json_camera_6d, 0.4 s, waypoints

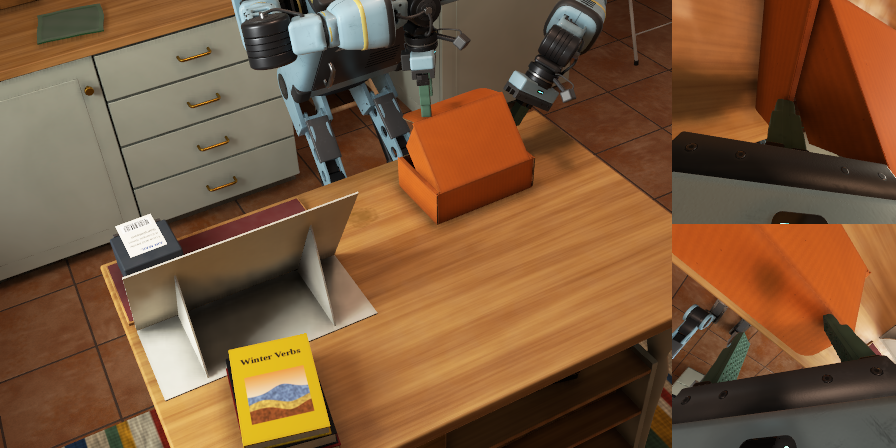R 194 -262 1804, 14 84 53, -12 55 -83, 91. L 382 -211 1885, -46 81 36, -79 -19 -58, 0. Base. Camera 1163, -9 -76 -64
{"right": {"position": [0.194, -0.262, 1.804], "rotation": [0.984, -0.050, -0.174, -0.119, 0.546, -0.829], "gripper": 0.091}, "left": {"position": [0.382, -0.211, 1.885], "rotation": [0.404, 0.549, -0.732, -0.791, -0.192, -0.581], "gripper": 0.000}, "base": [0.000, 0.000, 0.000]}

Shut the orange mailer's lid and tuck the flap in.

{"right": {"position": [0.187, -0.253, 1.829], "rotation": [0.987, -0.071, -0.145, -0.083, 0.548, -0.832], "gripper": 0.091}, "left": {"position": [0.383, -0.204, 1.890], "rotation": [0.408, 0.556, -0.724, -0.795, -0.173, -0.581], "gripper": 0.000}, "base": [0.000, 0.000, 0.000]}
